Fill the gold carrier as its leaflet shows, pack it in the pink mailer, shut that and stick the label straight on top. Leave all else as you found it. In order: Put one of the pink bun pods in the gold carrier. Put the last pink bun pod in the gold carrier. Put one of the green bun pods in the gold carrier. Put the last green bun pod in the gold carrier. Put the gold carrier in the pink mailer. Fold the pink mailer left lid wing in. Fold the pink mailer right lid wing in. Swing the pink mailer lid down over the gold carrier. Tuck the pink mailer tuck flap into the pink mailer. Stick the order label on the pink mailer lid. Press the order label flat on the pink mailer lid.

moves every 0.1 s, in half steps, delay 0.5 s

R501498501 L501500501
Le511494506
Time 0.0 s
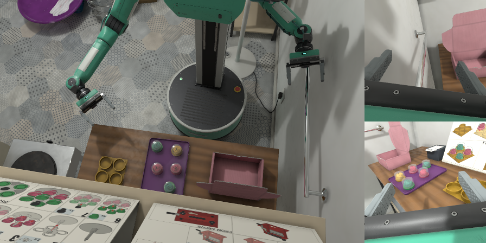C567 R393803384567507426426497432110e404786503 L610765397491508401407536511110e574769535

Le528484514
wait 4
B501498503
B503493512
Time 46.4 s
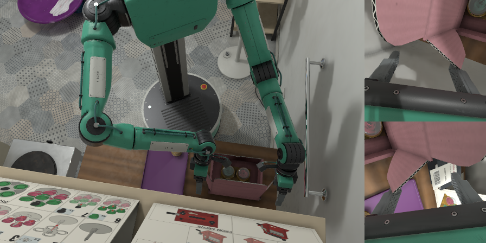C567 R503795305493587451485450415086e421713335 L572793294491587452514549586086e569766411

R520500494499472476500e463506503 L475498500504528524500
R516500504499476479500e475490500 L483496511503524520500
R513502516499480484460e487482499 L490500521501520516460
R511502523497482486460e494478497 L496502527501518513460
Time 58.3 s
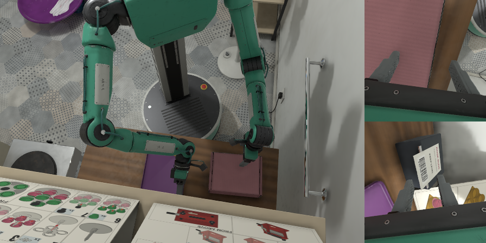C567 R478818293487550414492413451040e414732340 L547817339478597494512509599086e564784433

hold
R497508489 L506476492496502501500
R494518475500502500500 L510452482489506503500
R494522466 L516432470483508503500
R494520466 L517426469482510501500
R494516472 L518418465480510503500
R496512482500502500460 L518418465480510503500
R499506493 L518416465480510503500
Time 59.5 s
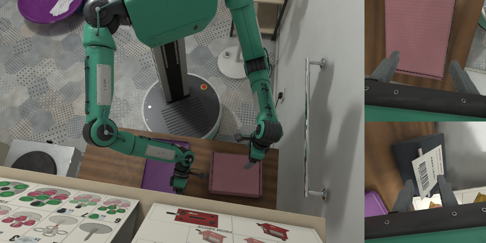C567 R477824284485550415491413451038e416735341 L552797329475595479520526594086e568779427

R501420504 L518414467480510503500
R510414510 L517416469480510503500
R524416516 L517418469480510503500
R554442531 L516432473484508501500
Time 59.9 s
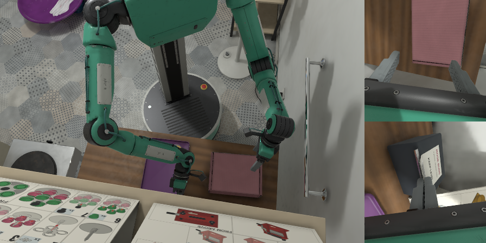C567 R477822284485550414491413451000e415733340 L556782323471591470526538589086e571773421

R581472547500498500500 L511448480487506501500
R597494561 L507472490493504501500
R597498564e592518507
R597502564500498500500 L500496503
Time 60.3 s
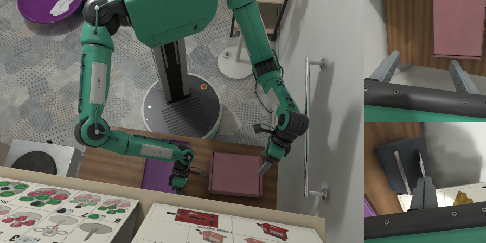C567 R478806285485550415491413451000e411723338 L559765315467585460531550581086e574767415

R596500562
R596502562
R596500562500498500500
R596502562
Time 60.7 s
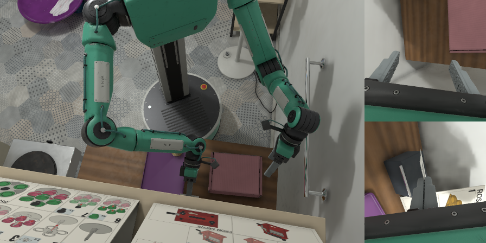C567 R495801295486550415492414450000e425725338 L561756311464582455534556575086e575763412

R595500561499498499500
R590500557499498499500
R579500551500498500500
R559500540500498500500
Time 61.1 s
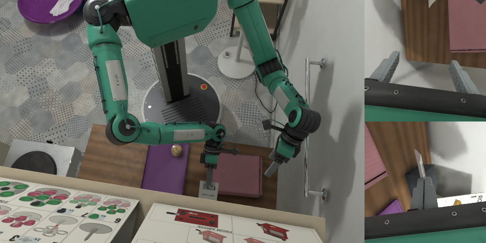C567 R517802309487550415493414450000e444730342 L561756311464582455534556575086e575763412

R538500527
R516498513
hold
R497498500
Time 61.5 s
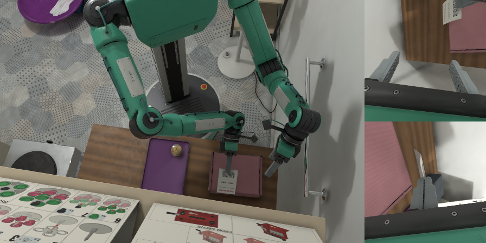C567 R536802321488550414493413450000e461734350 L562756311464582455534556575086e575763412

hold
hold
hold
L496498501
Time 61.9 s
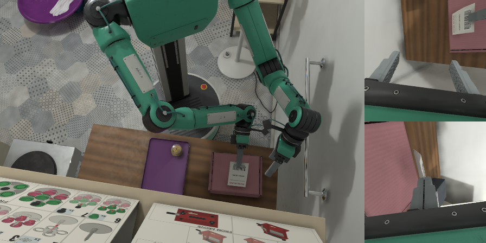C567 R542803324488550414493413450000e466735353 L562756311464582455534556575086e575763412

R496496501 L494498500
hold
R496498501
hold
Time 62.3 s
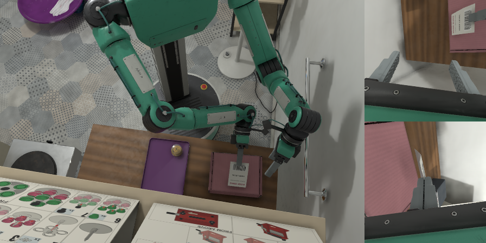C567 R542803324489550414493413450000e466735353 L562756311464582455534556575086e575763412

L497498503
R497508503
R499528504
R499544513
R501546521
R501544527
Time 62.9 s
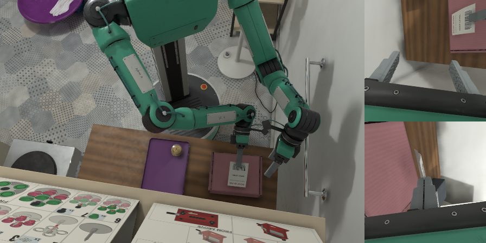C567 R542803324489550414493413450000e466735353 L561756311464582455534556575086e575763412

R501544527
R500542523
R499536518
R499522510500500500514
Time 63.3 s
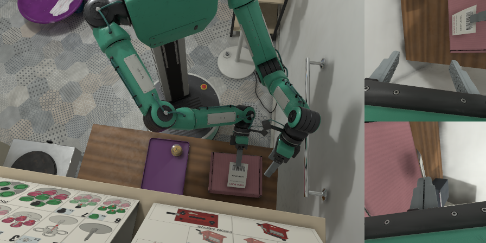C567 R542809325488550414493413450000e468740357 L561756311464582455534556575086e575763412

R497510506
R499500501
hold
R500492511
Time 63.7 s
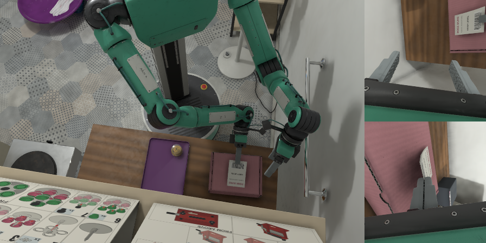C567 R542818330488550414493413451000e470745361 L561756311464582455534556575086e575763412

R501482527
R503474537507500499500
R503472537517500497500
R501472530524500496500
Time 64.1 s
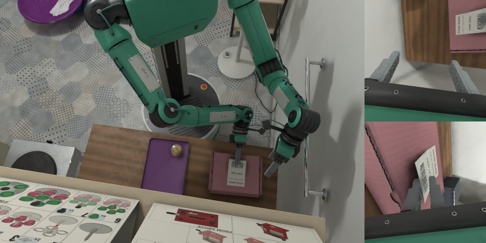C567 R542821331488550414493413451014e470746362 L561756311464582455534556575086e575763412

R499474524528500497500
R499480516523500497500
R499490507513500499500
hold
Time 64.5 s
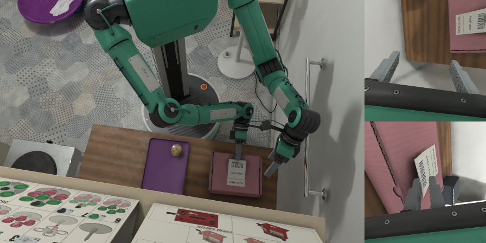C567 R543817336489553416493415448014e470744361 L561756311464582455534556575086e575763412

hold
hold
R494502480501500499500
R492508455506500497500
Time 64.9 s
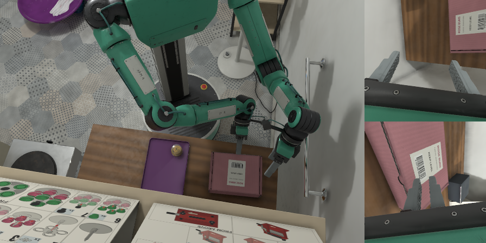C567 R544813340490567426491426434014e466742357 L561756311464582455534556575086e575763412

R486514429510500499500
R485518414511500500500
R486518407510500499500
R486518407508500497500
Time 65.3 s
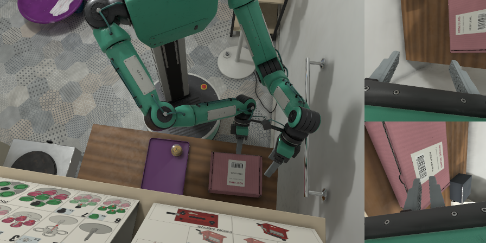C567 R544813340490567427491426433014e466742357 L561756311464582455534556575086e575763412

R486516418
R486516432501500499500
R492524460
R496530487
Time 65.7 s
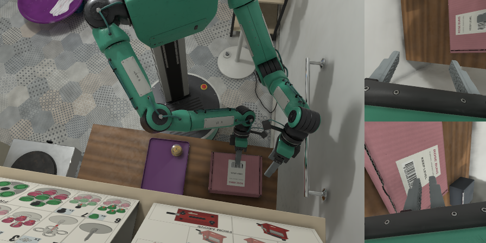C567 R542817325490572431491431429014e461741354 L561756311464582455534556575086e575763412

R500520503
R499504504
R500490506
R500476514
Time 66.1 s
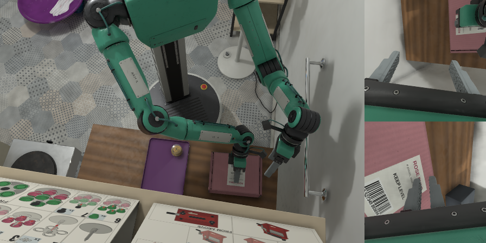C567 R539821308491574434490433426014e460741353 L561756311464582455534556575086e575763412

R503478540
R506490562
R504512552
R501526524
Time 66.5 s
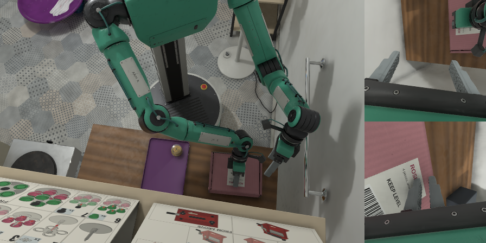C567 R539824308491574433490433427013e461742354 L561756311464582455534556575086e575763412

R499524504
R500506500
R500488503
R500474511
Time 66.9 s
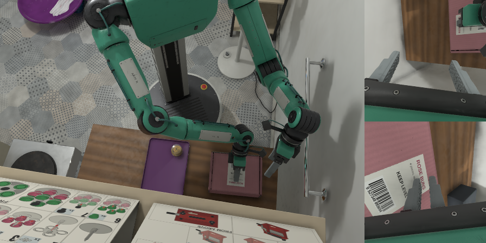C567 R541822317491574433490433427014e460743354 L561756311464582455534556575086e575763412

R503474537e503486494
R506488562
R504514552
R501530524
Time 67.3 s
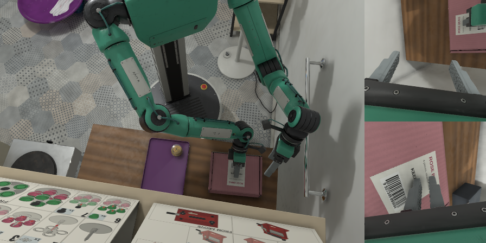C567 R541824318491574433490433427013e461744355 L561756311464582455534556575086e575763412

R497524503
hold
R497504500
hold
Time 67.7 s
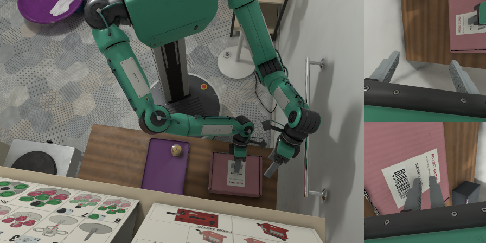C567 R542821326491574433490433427014e462743355 L561756311464582455534556575086e575763412

R497500500
R496482501
R490460504500500500540
R476440516500500500540
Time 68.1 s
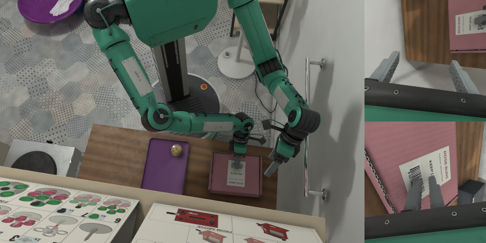C567 R542824327491574433490433427013e463744357 L561756311464582455534556575086e575763412

R458432528500500500540
R442434538500500500530
R436438541
R443450537
R458460528
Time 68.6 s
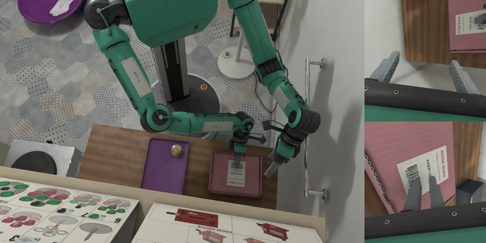C567 R541819328491574433490433427029e460741353 L561756311464582455534556575086e575763412

R475478517
hold
hold
hold
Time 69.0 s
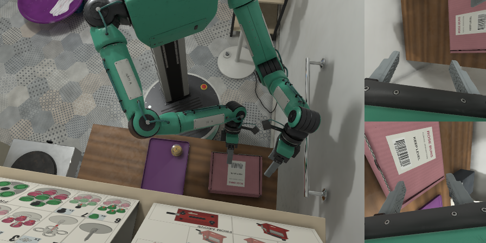C567 R529805336492574433490433427070e449736346 L561756311464582455534556575086e575763412

hold
hold
hold
hold
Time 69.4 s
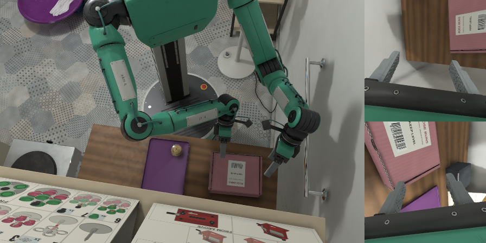C567 R526803338491574433490433427070e447735345 L561756311464582455534556575086e575763412

hold
hold
hold
hold
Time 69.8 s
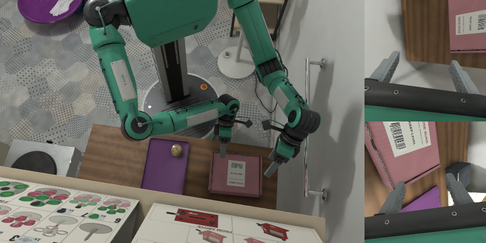C567 R526803338491574433490433427070e447735345 L561756311464582455534556575086e575763412

hold
hold
hold
hold
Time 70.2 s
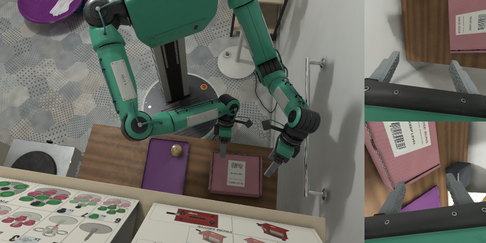C567 R526803338491574433490433427070e447735345 L561756311464582455534556575086e575763412

done
